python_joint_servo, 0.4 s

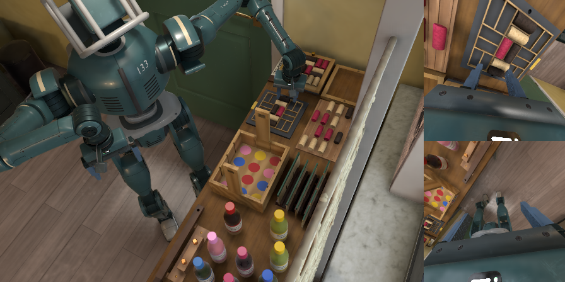R joints 115 39 -86 119 -63 97 -97, 333 -115 352, 0 0 -100, 0 -100 0, 110. L joints 91 122 -117 116 80 -73 -45, 158 528 66, -9 -5 -99, -65 -75 10, 51. Torso joints 489. Base. Camera 968 6 1221, -55 13 -82, 42 90 -13
right.servo_j([2.016, 0.675, -1.507, 2.083, -1.098, 1.690, -1.694])
right.gripper.move(0.110)
left.servo_j([1.596, 2.123, -2.038, 2.017, 1.402, -1.272, -0.790])
left.gripper.move(0.051)
torso.move(0.489)
base.move(0.000, 0.000, 0.000)

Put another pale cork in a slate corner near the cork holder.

left.servo_j([1.657, 1.998, -2.074, 1.982, 1.413, -1.273, -0.382])
